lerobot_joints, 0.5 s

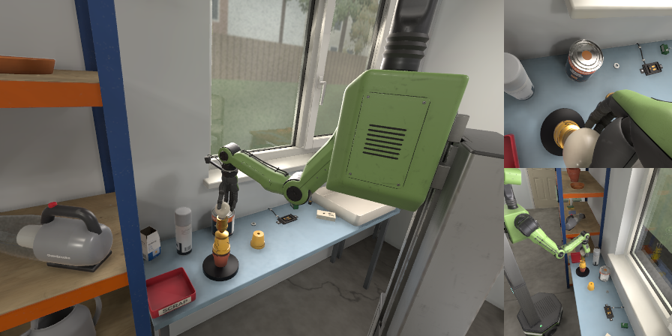R joints 26 4 82 -108 77, 533 -172 299, -12 54 -83, 16 -81 -56, 64, tips 15 7 125, 21 86 125, 4 86 125, -12 86 121. Torso joints 937. Base. Camera 55 555 812, 42 -83 -36, -88 -47 7
{"j1.pos": 26.3, "j2.pos": 3.6, "j3.pos": 81.9, "j4.pos": -108.2, "j5.pos": 76.9, "grip.pos": 67, "thumb_x.pos": 15.4, "thumb_y.pos": 6.9, "thumb_z.pos": 124.5, "index_x.pos": 21.1, "index_y.pos": 86.2, "index_z.pos": 125.4, "middle_x.pos": 4.0, "middle_y.pos": 85.9, "middle_z.pos": 125.4, "ring_x.pos": -12.0, "ring_y.pos": 86.3, "ring_z.pos": 121.2, "t1.pos": 937.3, "forward.pos": 0.0, "left.pos": 0.0, "turn_left.pos": 0.0}

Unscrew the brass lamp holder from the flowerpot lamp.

{"j1.pos": 21.0, "j2.pos": 1.1, "j3.pos": 90.2, "j4.pos": -111.3, "j5.pos": 139.2, "grip.pos": 67, "thumb_x.pos": 16.1, "thumb_y.pos": 7.1, "thumb_z.pos": 124.5, "index_x.pos": 21.0, "index_y.pos": 86.4, "index_z.pos": 125.3, "middle_x.pos": 4.1, "middle_y.pos": 85.7, "middle_z.pos": 125.5, "ring_x.pos": -12.0, "ring_y.pos": 86.5, "ring_z.pos": 121.2, "t1.pos": 937.3, "forward.pos": 0.0, "left.pos": 0.0, "turn_left.pos": 0.0}
